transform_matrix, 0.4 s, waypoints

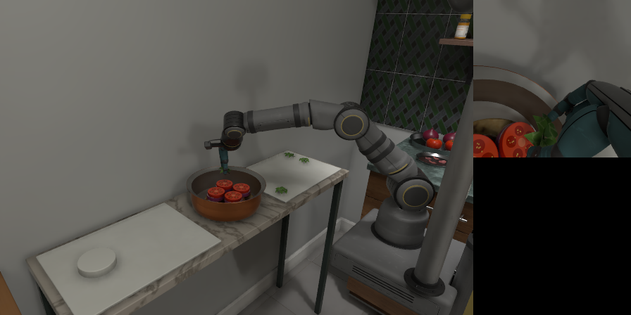R 567 236 114, 1 -1 -100, 81 -58 1, 24, tips 13 14 104, 13 63 105, 5 37 57. Base. Camera -152 936 586, 63 -67 -40, -72 -69 2
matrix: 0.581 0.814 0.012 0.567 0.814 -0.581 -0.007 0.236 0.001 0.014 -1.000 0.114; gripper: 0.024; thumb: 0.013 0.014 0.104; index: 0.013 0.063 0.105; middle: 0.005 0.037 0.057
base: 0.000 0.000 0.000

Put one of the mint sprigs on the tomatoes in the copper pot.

matrix: 0.581 0.814 0.012 0.566 0.814 -0.581 -0.007 0.235 0.001 0.014 -1.000 0.087; gripper: 0.009; thumb: 0.013 0.017 0.104; index: 0.013 0.060 0.104; middle: 0.005 0.037 0.058
